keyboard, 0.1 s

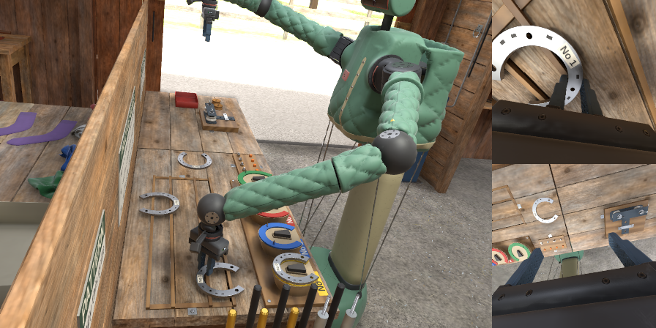R -134 294 1807, 0 100 0, -20 0 98, 110. L -1 802 895, 0 100 0, -80 0 59, 22. Base. Camera 1664, 7 44 89, 99 -15 0

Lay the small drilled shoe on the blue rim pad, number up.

L> d1 r11 w1 x22
